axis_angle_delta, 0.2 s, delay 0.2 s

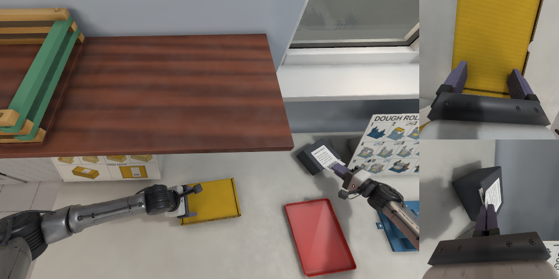R 479 -516 90, 78 46 -42, 36 21 91, 0. L 346 74 88, 11 -49 -87, -99 -16 -3, 80. Base. Head 0 63. Camera 223 0 846, 45 0 -89, 0 -100 0

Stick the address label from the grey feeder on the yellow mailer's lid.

right position: -1.0 -0.7 4.9; rotation: 0.58 -0.82 -0.03 0.6; gripper: 0.0
left position: -0.1 0.0 -0.8; rotation: 0.70 0.70 0.17 0.2; gripper: 8.0
base: 0.0 0.0 0.0
